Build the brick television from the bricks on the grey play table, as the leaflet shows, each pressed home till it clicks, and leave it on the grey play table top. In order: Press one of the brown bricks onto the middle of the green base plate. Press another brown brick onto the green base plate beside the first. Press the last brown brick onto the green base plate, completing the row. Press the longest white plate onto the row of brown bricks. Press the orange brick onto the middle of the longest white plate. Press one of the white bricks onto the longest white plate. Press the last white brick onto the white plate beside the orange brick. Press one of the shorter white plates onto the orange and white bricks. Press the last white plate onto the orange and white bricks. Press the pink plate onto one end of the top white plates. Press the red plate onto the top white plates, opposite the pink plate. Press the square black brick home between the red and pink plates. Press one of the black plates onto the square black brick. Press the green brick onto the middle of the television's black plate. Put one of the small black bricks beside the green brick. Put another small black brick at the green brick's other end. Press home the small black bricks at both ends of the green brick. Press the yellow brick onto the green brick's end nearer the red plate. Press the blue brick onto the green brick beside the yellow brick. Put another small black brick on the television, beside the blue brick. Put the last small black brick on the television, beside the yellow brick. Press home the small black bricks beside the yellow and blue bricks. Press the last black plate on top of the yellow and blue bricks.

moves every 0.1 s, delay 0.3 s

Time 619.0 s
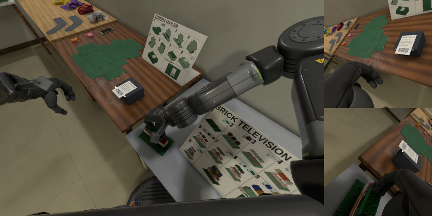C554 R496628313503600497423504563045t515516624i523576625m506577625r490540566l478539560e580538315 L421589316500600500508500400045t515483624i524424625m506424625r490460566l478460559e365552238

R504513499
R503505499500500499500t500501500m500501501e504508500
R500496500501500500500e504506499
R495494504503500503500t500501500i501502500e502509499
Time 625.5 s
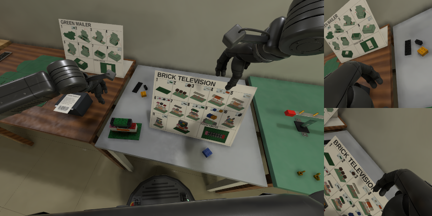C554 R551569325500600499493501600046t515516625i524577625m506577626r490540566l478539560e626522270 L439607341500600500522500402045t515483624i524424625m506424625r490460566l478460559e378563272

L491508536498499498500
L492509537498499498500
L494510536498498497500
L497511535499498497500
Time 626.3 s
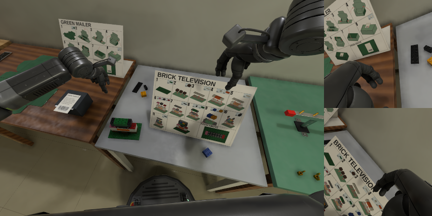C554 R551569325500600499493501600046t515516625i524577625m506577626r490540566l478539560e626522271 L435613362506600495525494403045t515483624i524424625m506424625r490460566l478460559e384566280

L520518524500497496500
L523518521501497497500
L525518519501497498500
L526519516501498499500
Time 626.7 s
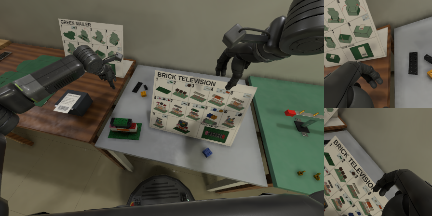C555 R551568325500600499493501600046t515516625i524577625m506577626r490540566l478539560e626522270 L440620374511599494528491404045t515483624i524424625m506424625r490460566l478460559e393569288

L528520513501498500500
L529520511502499501500
L529520509502499502500e529507512
L529522507502500504500
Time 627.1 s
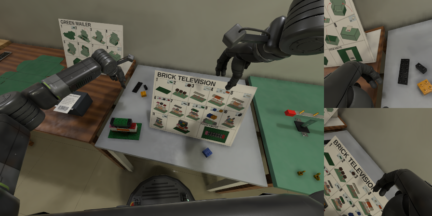C555 R551568325500600499493501600046t515516625i524577625m506577626r490540566l478539560e626522270 L450628382514599495531490405045t515483624i524424625m506424625r490460566l478460559e404573295

L529522506503501506500
L529523504502502507500
L527522503502502507500
L523519502503502507500
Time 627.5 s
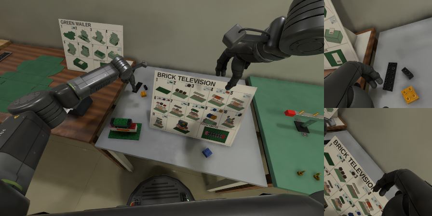C555 R551569325500600499493501600046t515516625i524577625m506577626r490540566l478539560e626522270 L462637386510599497531494405045t515483624i524424625m506424625r490460566l478460559e416577300

L513512500
L504504499
L499499499500500500500
hold
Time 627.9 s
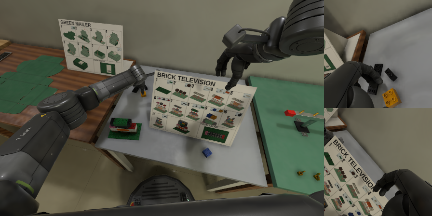C555 R550569325500600499493501600046t515516625i524577625m506577626r490540566l478539560e626522270 L472646388500600500529500404045t515483624i524424625m506424625r490460566l478460559e429581302

hold
L499508500
L499517500
L499522499500501501500
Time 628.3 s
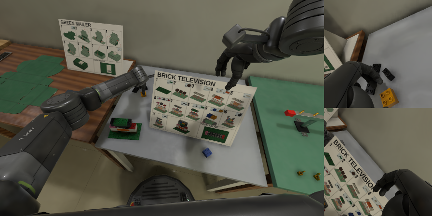C555 R550569325500600499492501600046t515516625i524577625m506577626r490540566l478539560e626522270 L472646388500600500529500404045t515483624i524424625m506424625r490460566l478460559e431581303

L500517499t500497500i499503500m500502500
L500510498t500491500i499509500m500508500
Lt500488500i500512500m500512500
L499499499t500489500i500512500m500512500
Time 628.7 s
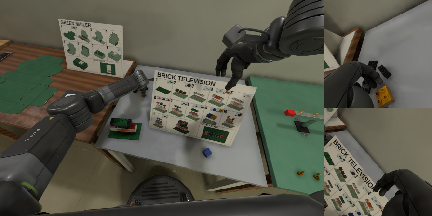C555 R550569325500600499493501600046t515516625i524577625m506577626r490540566l478539560e626522270 L472653388499600500528500404045t515483624i524424625m506424625r490460566l478460559e433584302

Lt501500500i500501500m500502500
Lt501488497i499505498m500503498r500500499l501500499
Lt502476492i498510496m499508495r500500497l501500498
Lt503468488i498515495m499514494l501500497
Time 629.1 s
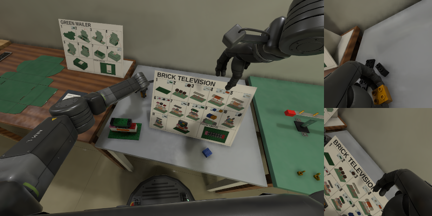C555 R550569325500600499493501600046t515516625i524577625m506577626r490540566l478539560e626522270 L472655388499600500528500404028t515477625i524434626m507433626r490460566l478460559e434585302

Li498516495r500500497
Li498517494m500515494r500500497l500500498
L499496499r500500497l500500498
L499480499m499515494r500500497l500500498e492489503
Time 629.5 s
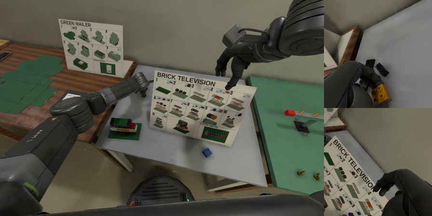C555 R550569325500600499493501600046t515516625i524577625m506577626r490540566l478539560e626522270 L472655388499600500528500404026t515474624i524433625m506433625r490460563l479460557e434585302

L499461500e486480506
L498443502500499500500i498517495r500499497l500499498e485473508
L497434504499498501500e490470509
L495430510499497504500e501465511
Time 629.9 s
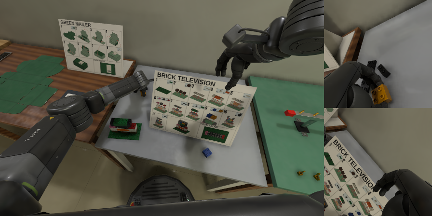C555 R550569325500600499493501600046t515516625i524577625m506577626r490540566l478539560e626522270 L472650388499600500528500404026t515474624i524434625m507433625r490460560l479460554e433584302

L494431513499496507500r499499499l500499498e511463512
L494435507498498512500e514463510
L496445494498502515500e508468507
L500467474499508514500r500499499
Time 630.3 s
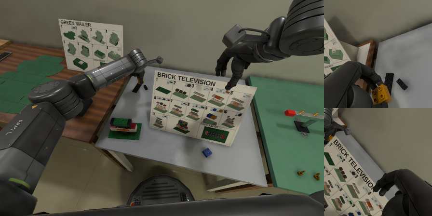C555 R550569325500600499493501600046t515516625i524577625m506577626r490540566l478539560e626522270 L471624391496600499531501405026t515474624i524434626m506433625r490459557l479459552e429572305

L504492455501513510500
L505507441501516506500
L505512433501518502500e455509484
L503514429500518499500e454509481
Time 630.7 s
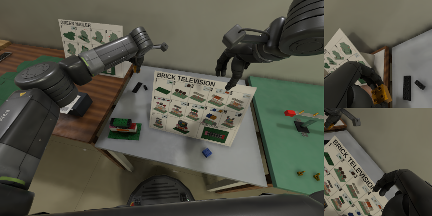C555 R550569325500600499493501600046t515516625i524577625m506577626r490540566l478539560e625522270 L470607386478597499525505403026t515474624i524434626m506433625r490458556l478458551e430560308

L497514428500516496500e454510477
L489513428498512493500e451511471
L480510431496509490500e448510463
L473512436494505487500e447509456
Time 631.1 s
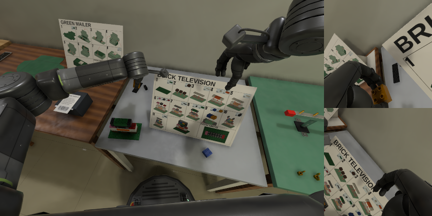C555 R550569325500600499492501600046t515516625i524577625m506577626r490540566l478539560e626522270 L472611360475597507502508400026t515474624i524434626m506433625r490458556l478458551e413563302

L469516445494502486500e449509450
L472522459494500488500e460508455
L481526475496499492500e475509467
L490523488
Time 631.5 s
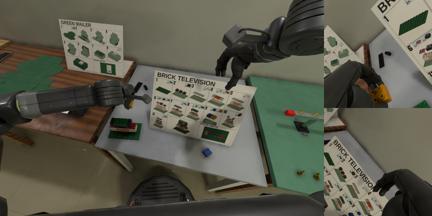C554 R551569325500600499493501600046t515516625i524577625m506577626r490540566l478539560e626522271 L464616334490599505492504400026t515474624i524434626m506433625r490458556l478458551e393567288

L497512496499500498500
hold
L500500499
L500500499
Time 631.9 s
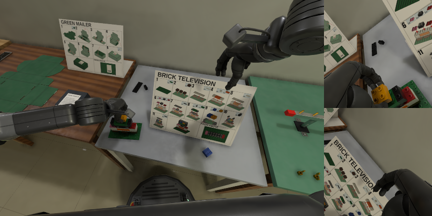C554 R551568325500600500493500600046t515516625i524577625m506577626r490540566l478539560e626522271 L458625325499600501493501400026t515474624i524434626m506433625r490458556l478458551e381570275

hold
L500504499500498500500
L501508499500497499500
L501508499
L500505499
